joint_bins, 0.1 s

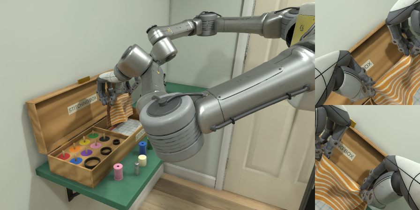R joints 79 42 -76 95 -141 66 -103, 707 -40 164, 21 3 -98, 97 8 21, 0, tips 18 45 133, 24 59 135, 6 59 135, -11 54 132. L joints 54 43 -59 107 29 -64 59, 720 96 168, 19 -8 -98, -94 29 -20, 0, tips 17 -42 135, 26 -54 135, 6 -54 136, -12 -51 132. Torso joints 741. Base. Camera 296 808 498, 29 -87 -39, -95 -32 3

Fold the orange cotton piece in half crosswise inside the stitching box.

127 128 128 127 127 127 128 0 128 127 128 128 128 128 128 128 128 128 128 128 127 127 128 128 125 129 128 0 128 128 128 128 128 128 128 128 128 128 128 128 128 128 128 128
